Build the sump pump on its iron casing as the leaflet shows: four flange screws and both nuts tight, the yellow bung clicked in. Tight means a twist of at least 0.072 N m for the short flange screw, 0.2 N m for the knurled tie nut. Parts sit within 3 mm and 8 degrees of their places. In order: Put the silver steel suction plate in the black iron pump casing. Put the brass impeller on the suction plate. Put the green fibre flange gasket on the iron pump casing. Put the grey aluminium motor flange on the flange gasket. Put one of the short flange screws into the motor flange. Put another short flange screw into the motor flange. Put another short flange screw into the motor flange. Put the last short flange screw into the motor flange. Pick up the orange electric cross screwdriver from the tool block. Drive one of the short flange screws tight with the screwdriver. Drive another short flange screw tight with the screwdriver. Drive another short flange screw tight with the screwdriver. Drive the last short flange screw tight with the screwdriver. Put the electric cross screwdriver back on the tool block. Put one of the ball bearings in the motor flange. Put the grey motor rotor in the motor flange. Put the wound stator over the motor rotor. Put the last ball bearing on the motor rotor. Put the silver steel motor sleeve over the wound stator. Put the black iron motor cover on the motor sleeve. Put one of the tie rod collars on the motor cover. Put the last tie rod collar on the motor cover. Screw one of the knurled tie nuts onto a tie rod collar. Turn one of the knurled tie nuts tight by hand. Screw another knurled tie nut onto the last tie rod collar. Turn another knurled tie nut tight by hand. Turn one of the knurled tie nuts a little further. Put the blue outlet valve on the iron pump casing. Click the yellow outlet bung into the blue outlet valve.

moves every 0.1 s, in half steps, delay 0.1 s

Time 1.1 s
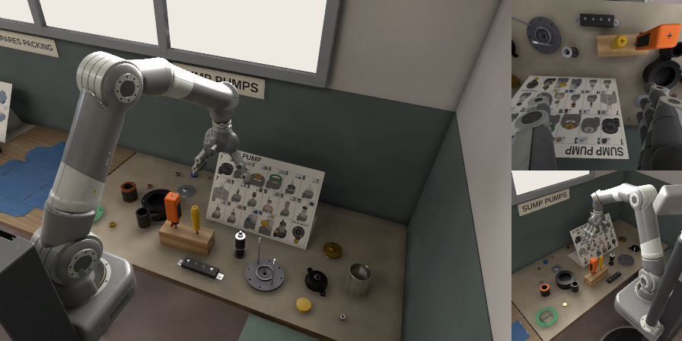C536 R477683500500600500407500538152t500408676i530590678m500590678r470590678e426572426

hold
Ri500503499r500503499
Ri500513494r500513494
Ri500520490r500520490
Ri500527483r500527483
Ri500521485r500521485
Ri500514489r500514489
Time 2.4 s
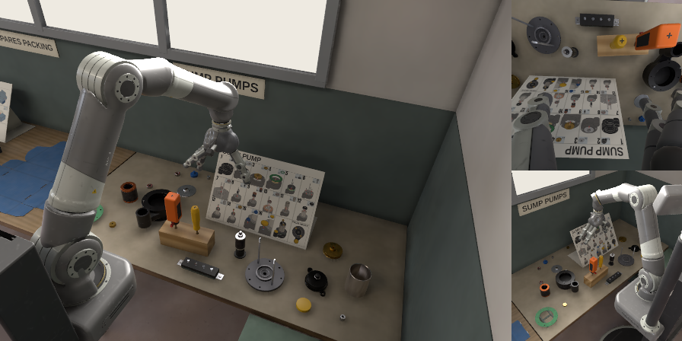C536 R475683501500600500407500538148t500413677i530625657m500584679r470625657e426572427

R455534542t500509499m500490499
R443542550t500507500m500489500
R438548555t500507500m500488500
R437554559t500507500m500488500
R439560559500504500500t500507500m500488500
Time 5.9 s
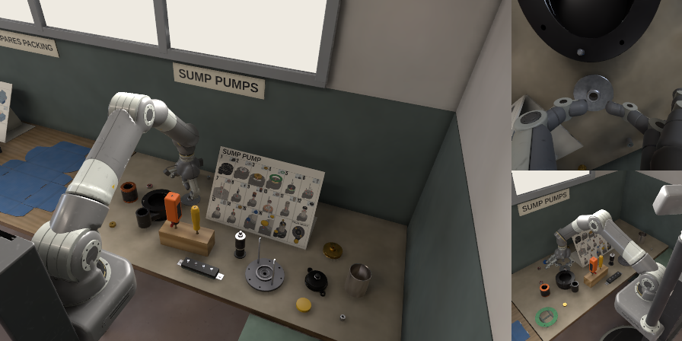C536 R438745546500600500452500588027t500474658i530625657m500524660r470625657e418614473

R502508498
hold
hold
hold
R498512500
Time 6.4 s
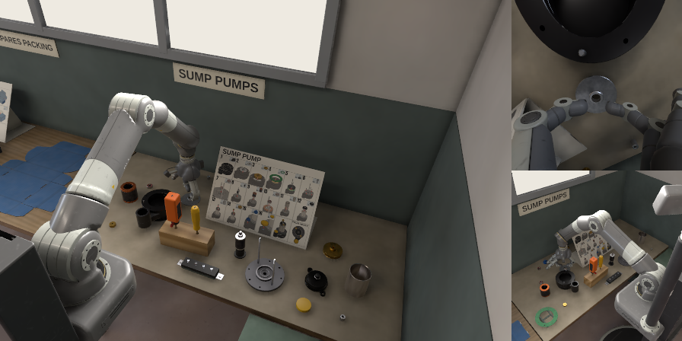C536 R438746546500600500452500588027t500474658i530625657m500524660r470625657e418614473

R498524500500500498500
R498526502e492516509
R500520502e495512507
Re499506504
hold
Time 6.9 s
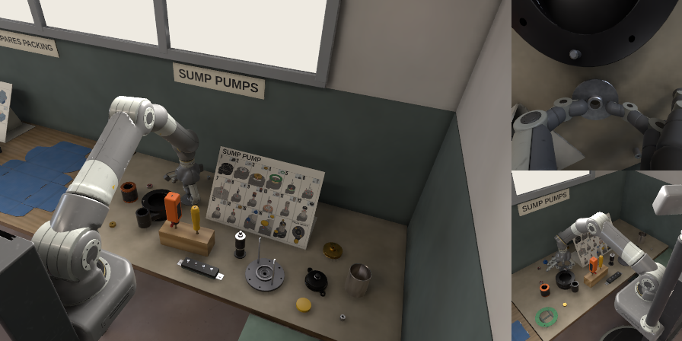C536 R438752546501600500452500588027t500474658i530625657m500524660r470625657e417618475

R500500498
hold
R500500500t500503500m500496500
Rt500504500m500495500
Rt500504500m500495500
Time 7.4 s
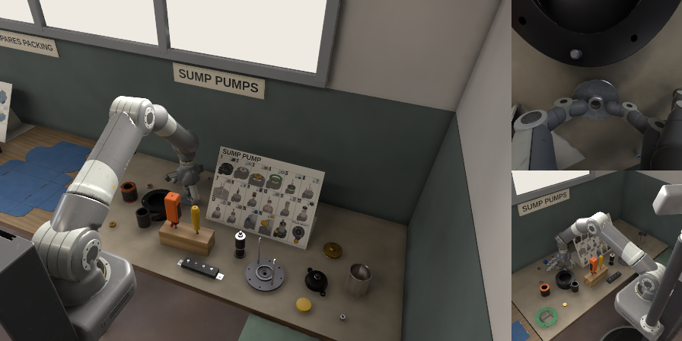C536 R438752546501600500452500588023t500475658i530625657m500521660r470625657e417618475

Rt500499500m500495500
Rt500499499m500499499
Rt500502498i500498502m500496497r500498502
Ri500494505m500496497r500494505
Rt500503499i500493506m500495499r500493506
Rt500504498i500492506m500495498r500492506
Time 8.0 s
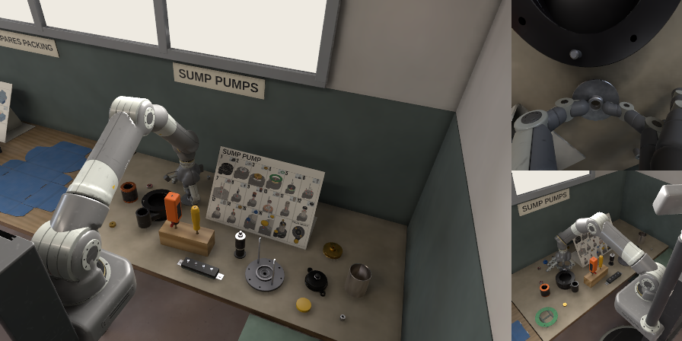C536 R438752546501600500452500588020t500476658i530621660m500519659r470621660e417618475

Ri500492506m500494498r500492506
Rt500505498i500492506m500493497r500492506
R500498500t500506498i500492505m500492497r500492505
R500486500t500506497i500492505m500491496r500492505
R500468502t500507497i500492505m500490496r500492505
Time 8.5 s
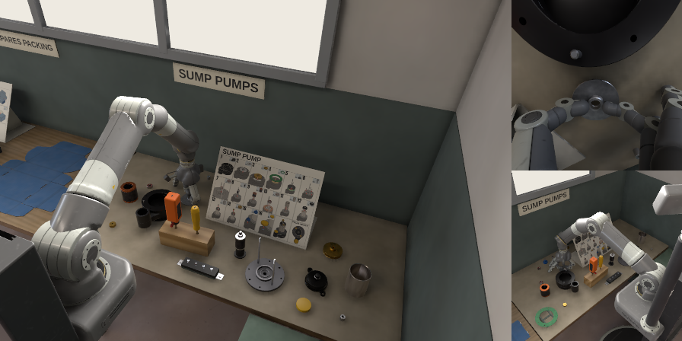C536 R438751546501600500452500588020t500476658i530609669m500519660r470609669e417617474

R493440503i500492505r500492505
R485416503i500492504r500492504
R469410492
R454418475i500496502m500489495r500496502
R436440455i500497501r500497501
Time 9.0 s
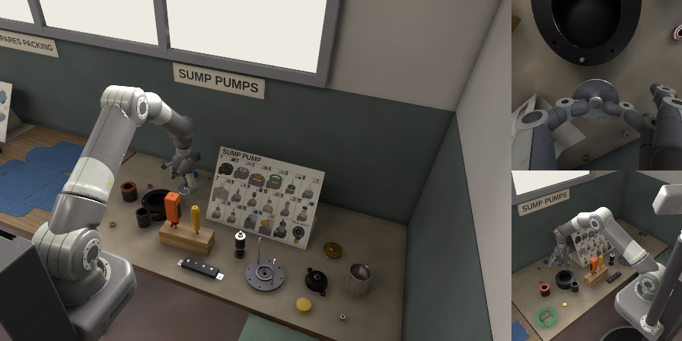C536 R433732545501600500452500588019t500476658i530598675m500519661r470598675e412602467

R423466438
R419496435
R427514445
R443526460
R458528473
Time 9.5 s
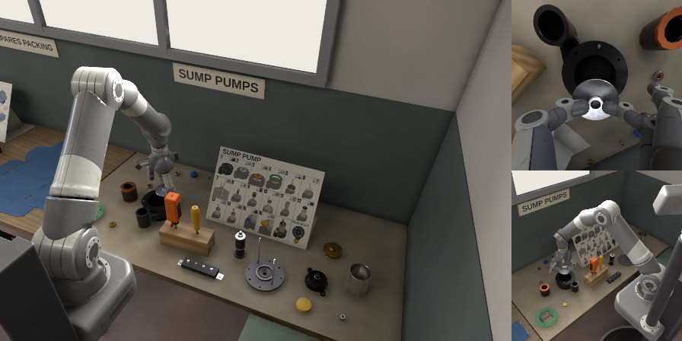C536 R413729530501600501452500588019t500476659i530595676m500519661r470595676e402591459

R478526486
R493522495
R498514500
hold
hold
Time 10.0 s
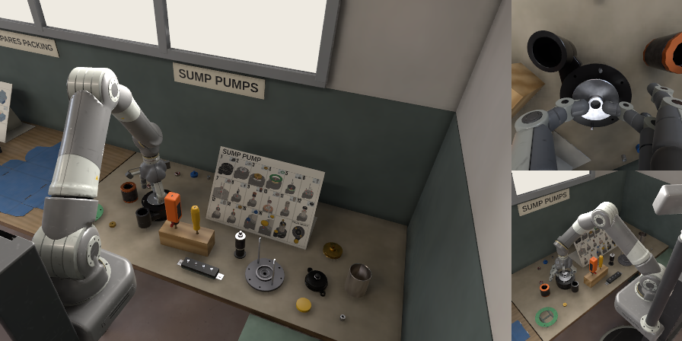C536 R409735527501600500452500588019t500476659i530595676m500519661r470595676e401592461

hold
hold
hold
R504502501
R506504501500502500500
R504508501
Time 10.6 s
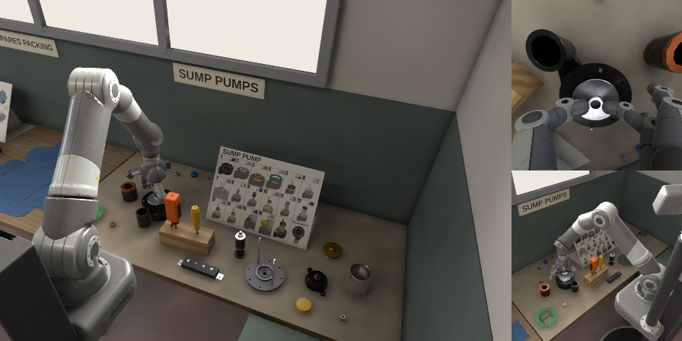C536 R409735527501600500453500588019t500476659i530595676m500519661r470595676e401593461

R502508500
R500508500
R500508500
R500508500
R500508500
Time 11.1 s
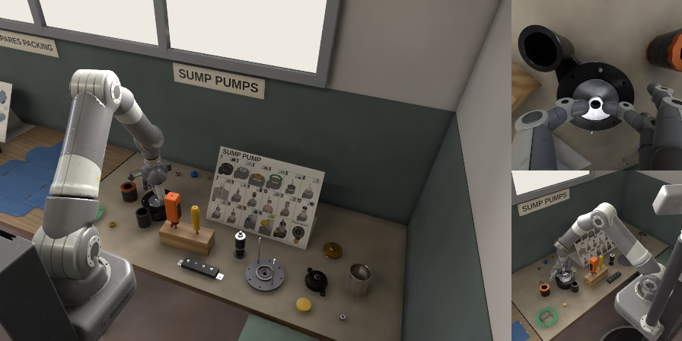C536 R410738527501600500453500588019t500476659i530595676m500519661r470595676e401594463

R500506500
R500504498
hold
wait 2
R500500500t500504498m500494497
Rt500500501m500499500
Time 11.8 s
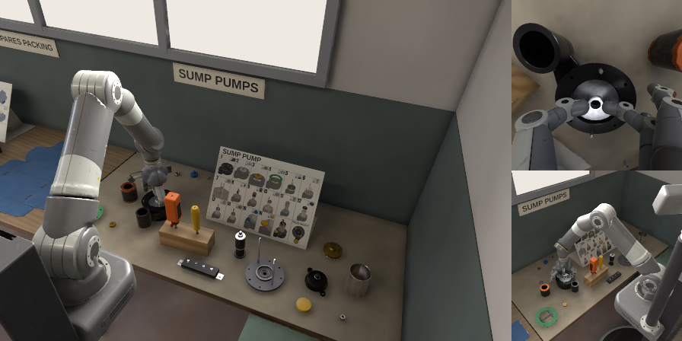C536 R410739527501600500453500588019t500476659i530595676m500519661r470595676e402595463

Rt500498500m500502500
Rt500497500m500503500
Ri500512494m500506500r500512494
Rt500499499i500517491r500517491
Ri500517490m500503499r500517490
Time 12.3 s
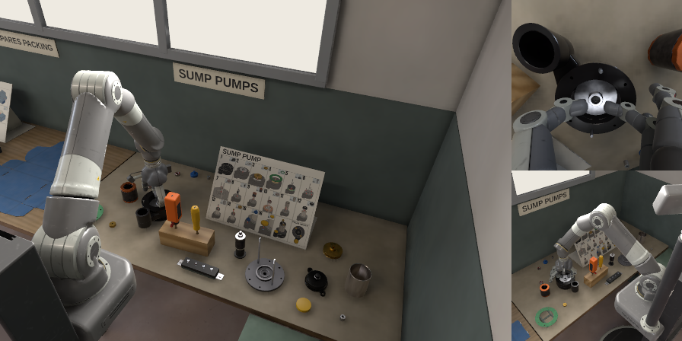C536 R410739527501600500453500588026t500473659i530605671m500523661r470605671e402595463

Ri500516489r500516489
R502488500i500513490r500513490e493494495
R502468500i500510493r500510493
R520450494
R554442482i500502498r500502498
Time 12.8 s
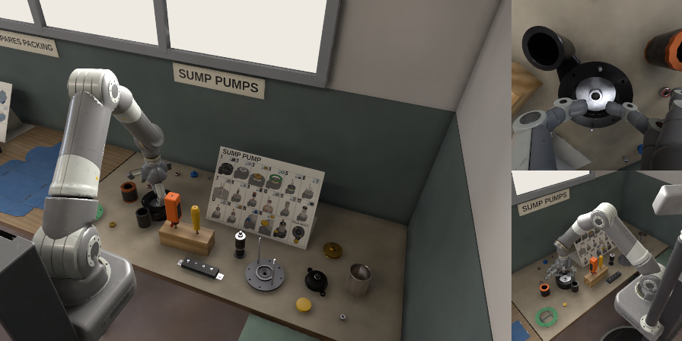C536 R411733527501600500453500588027t500474658i530624657m500524660r470624657e401591460

R583442470
R600450457i500502498r500502498
R608460450i500505496r500505496
R611466446
R609470442i500502498r500502498
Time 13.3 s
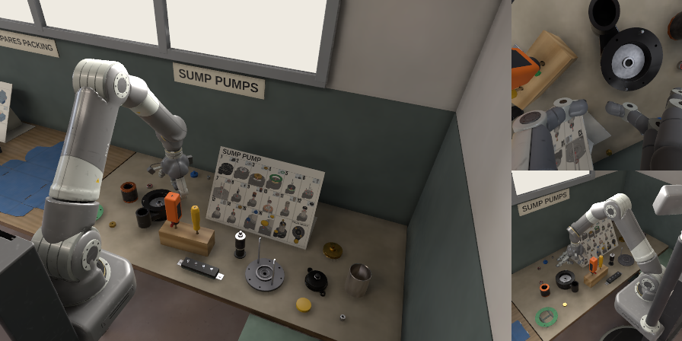C536 R439720515500600500453500588027t500474658i530625657m500524660r470625657e414582448

R608474438
R608478438
R610478438
R610480436
R609480436500506498500e532496474
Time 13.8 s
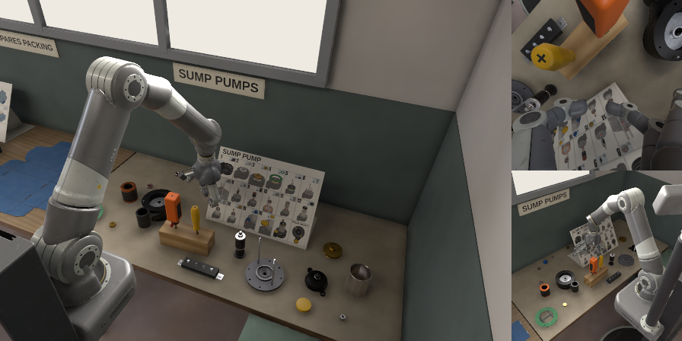C536 R469713498500600500453500588027t500474658i530625657m500524660r470625657e427578437

R609482436501510496500
R608484438501514494500
R610486436501518494500
R608488438502522492500
R608488438502524492500
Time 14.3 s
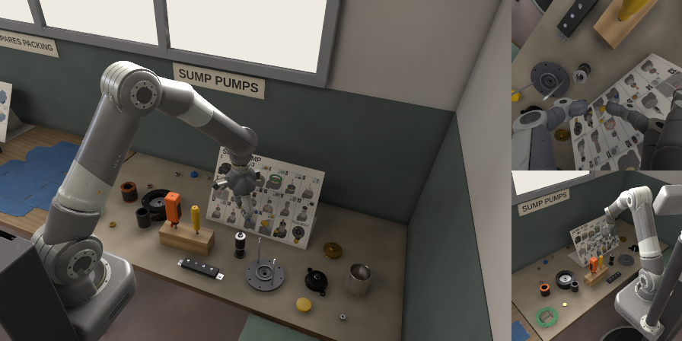C536 R500709480505600502467500594027t500474658i530625657m500524660r470625657e436578431

R610490440502524490500
R612492441502526490500
R613494443502528490500
R614496447502530488500
R616500452500530488500
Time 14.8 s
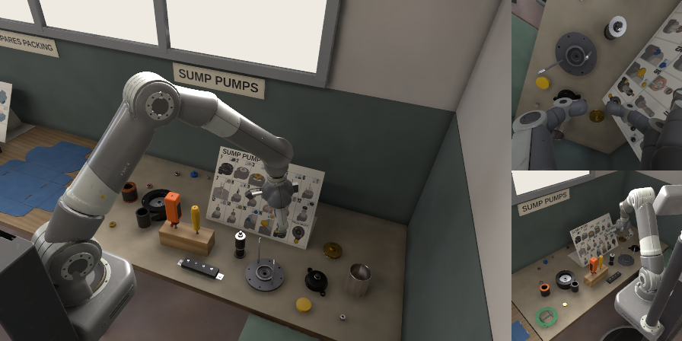C536 R532707464514599501492500600027t500474658i530625657m500524660r470625657e447584429

R616504458500530488500
R619510464500530488500
R620520479498526487500
R620532499498518491500
R605548525499508494500
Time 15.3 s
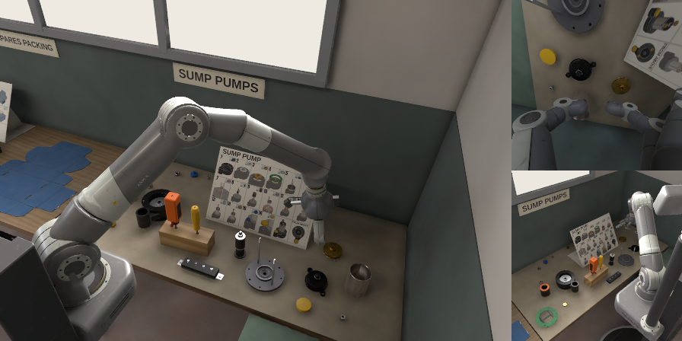C536 R566711457522598495518501598027t500474658i530625657m500524660r470625657e465603433

R580562548501502496500
R556574568
R532584576
R514590572
R503584556
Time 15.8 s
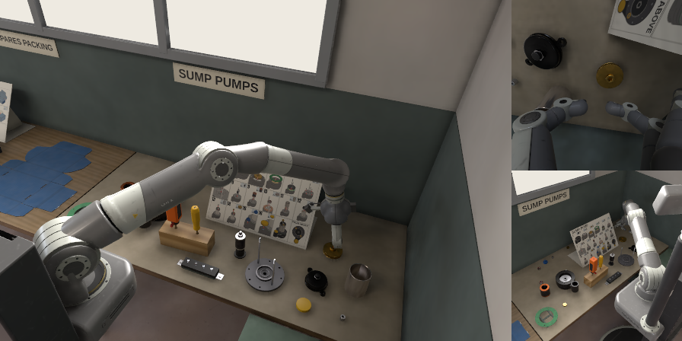C536 R580732473522597495519501598027t500474658i530625657m500524660r470625657e477636439

R497570534
R498552518
R498532508
hold
R498502502
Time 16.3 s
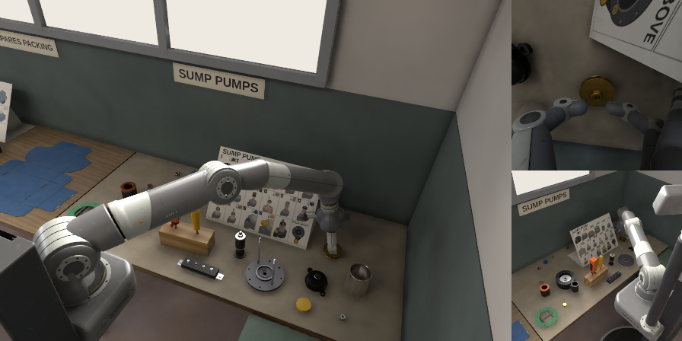C536 R580744477523597495519500598027t500474658i530625657m500524660r470625657e478647440

R500500502
hold
hold
hold
R502510498t500501500m500499500
R504522499t500503499i500497503m500496498r500497503
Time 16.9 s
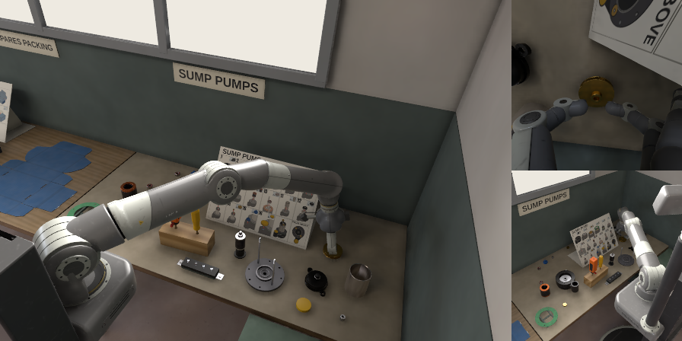C536 R580744478523597496519500598027t500474658i530625657m500524660r470625657e479648440

R504524501t500501500i500499501m500498500r500499501
R502518500t500503499i500497503m500495499r500497503
Rt500501500i500500499m500499500r500501499
R500502500t500500501i500502498m500501501
Rt500499501i500504496
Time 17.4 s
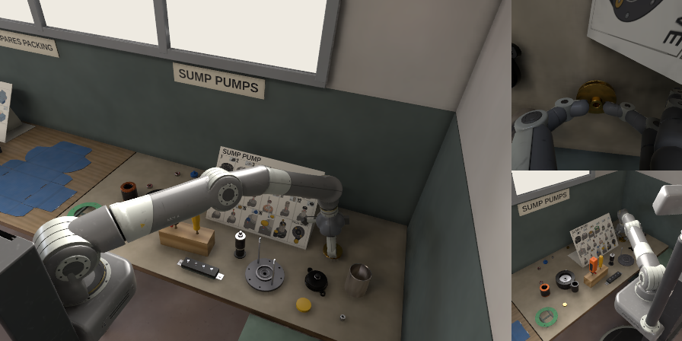C536 R580749477523597495519500598021t500476657i530621660m500520659r470623659e479652440

Ri500503497m500502501
Rt500504500i500503497m500496500
Rt500506500m500495500
Rm500495500
Rt500504500m500495500
Rt500499500m500499500
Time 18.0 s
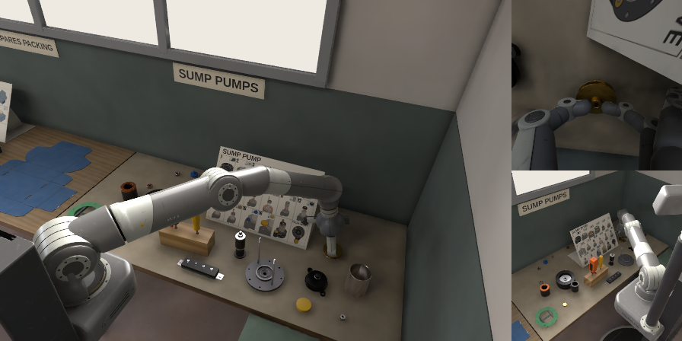C536 R580749477523597495519500598015t500480658i530620661m500518660r470623659e479652440

Rt500501498i500503497m500496498r500501499
Rt500503497i500499500m500493496r500497502
Ri500497503m500494497r500494505
Rt500505497i500496503m500493497r500494505
Ri500497502m500492497r500496503
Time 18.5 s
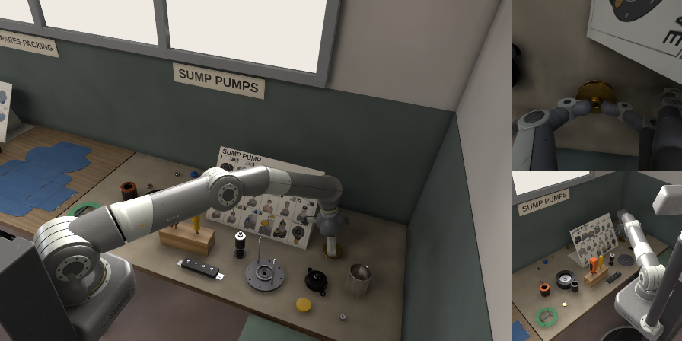C536 R580749477523597495519500598014t500479658i530616664m500516660r470616665e479652440

Rt500506497i500496503m500491496r500497502
Ri500493505r500496502
hold
R500498500t500507497r500500499
R500484500
